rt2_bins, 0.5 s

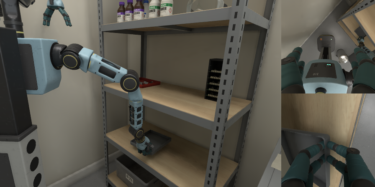R 244 -589 583, 38 -31 -87, -66 56 -49, 0, tips 19 -8 132, 19 4 129, -19 3 127, -19 -8 132. L 347 -44 1354, 0 0 -100, 0 -100 0, 112, tips 19 66 131, 19 -66 131, -19 -66 131, -19 66 131. Camera -685 -553 1235, 96 1 -27, 2 -100 2

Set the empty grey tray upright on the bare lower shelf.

0 131 126 104 135 135 126 255 128 127 128 128 128 128 128 129 129 128 129 127 128 128 128 128 128 128 0 128 128 128 128 128 128 128 128 128 128 128 128
